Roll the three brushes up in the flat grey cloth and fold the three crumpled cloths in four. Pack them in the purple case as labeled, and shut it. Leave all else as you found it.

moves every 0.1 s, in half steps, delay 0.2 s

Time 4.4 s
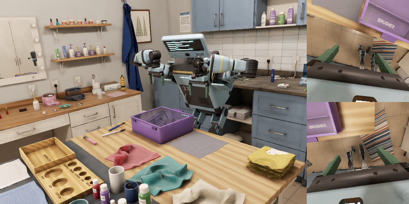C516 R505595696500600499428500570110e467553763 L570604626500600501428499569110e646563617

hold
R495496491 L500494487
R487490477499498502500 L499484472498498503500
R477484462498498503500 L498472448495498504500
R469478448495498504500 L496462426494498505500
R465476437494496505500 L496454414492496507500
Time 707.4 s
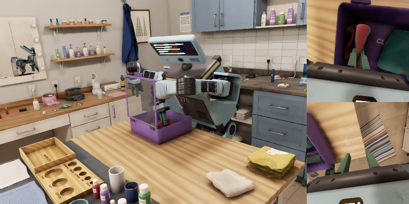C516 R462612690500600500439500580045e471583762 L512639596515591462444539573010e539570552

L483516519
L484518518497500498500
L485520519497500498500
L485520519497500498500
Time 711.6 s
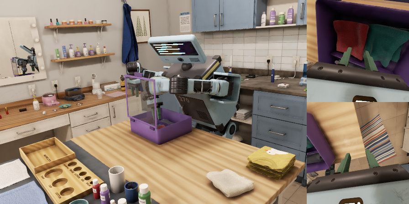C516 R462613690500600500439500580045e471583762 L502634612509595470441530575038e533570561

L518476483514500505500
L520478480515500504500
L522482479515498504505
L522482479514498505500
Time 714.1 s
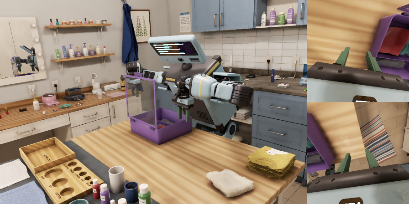C516 R462612690500600500439500580045e471583762 L540622565497600503443496582050e603577518

L540508409502506501500
L535508406500506503500
L533508404500506503500
L532510406502506504500
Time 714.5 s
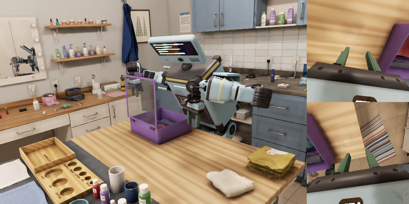C516 R462613690500600500439500580045e471583762 L550623543496600506446493584050e628583521

L532510403
L531510405502504501500
L531510405502506501500
L532510403500506503500
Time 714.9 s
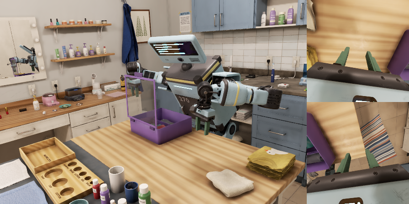C516 R462612690500600500439500580045e471583762 L557625525494600507449491585050e636584524

L533508404502506504500
L532508406502506504500
L532510403500506503500
L531512405500506503500e486496492
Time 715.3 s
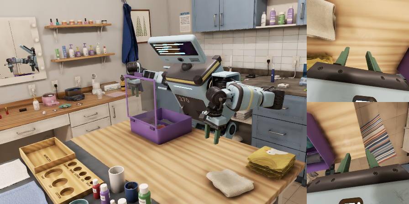C516 R462612690500600500439500580045e471583762 L564627504492599510453488587050e639586525

L531514405500506503500e480496490
L529518406500506503500e471498488
L530526409500504503500e464502485
L529532411502504501500
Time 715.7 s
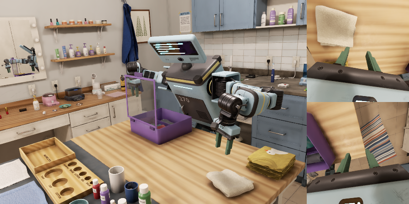C516 R462612690500600500439500580045e471583762 L571629483490599512457485589050e637585524

L528540415502504501500
L521536430500504500500
L514526450
L505512474
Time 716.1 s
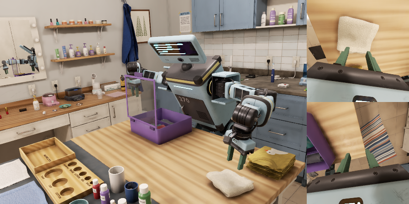C516 R462612690500600500439500580045e471583762 L578636464489598514460483590050e627586521

L499504492
hold
L497500500500500500500
L500500500
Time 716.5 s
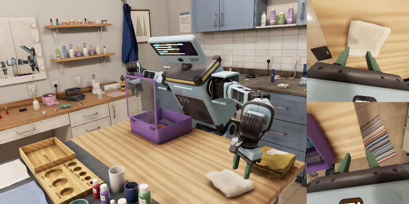C516 R462612690500600500439500580045e471583762 L580640457489598514461483591050e620587519

hold
hold
L498510499500500500503
L496520495
L496532489500502500500
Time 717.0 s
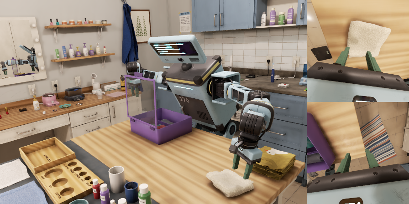C516 R462612690500600500439500580045e471583762 L580640457489598514461483591051e620587519

L497540488501502498500
L497546488
L494544488
L496534489500502500500
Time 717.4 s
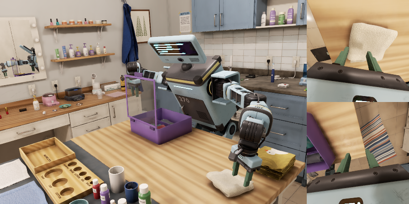C516 R462612690500600500439500580045e471583762 L579647455490598514462483591053e616590519

L498524493
L500512497
hold
hold
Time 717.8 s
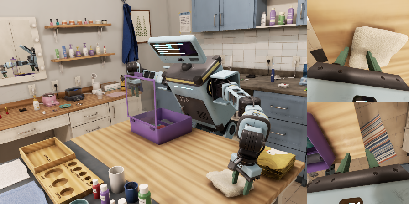C516 R462613690500600500439500580045e471583762 L578654454490598515463483591053e610593518

hold
L500502500
L500504500
L500506500
L500506500
L500506500
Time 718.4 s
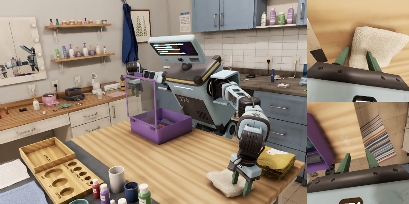C516 R462612690500600500439500580045e471583762 L579655454490598515463483591053e609593518

hold
L500504500
hold
L500504500
